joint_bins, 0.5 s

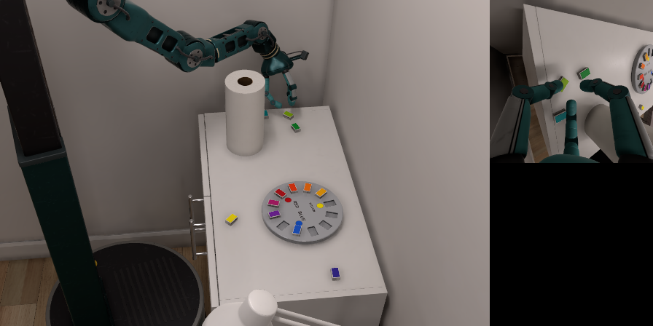R joints -22 36 50 -17 -57 154, 610 94 58, 9 -55 -83, -75 -58 31, 32, tips 0 -24 152, 21 12 152, -21 12 152. Torso joints 741. Base. Camera -79 -1288 1255, 27 67 -69, 93 -37 0

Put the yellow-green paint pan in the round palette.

124 127 124 122 136 132 55 128 128 128 128 128 128 128 128 128 128 128 128 128
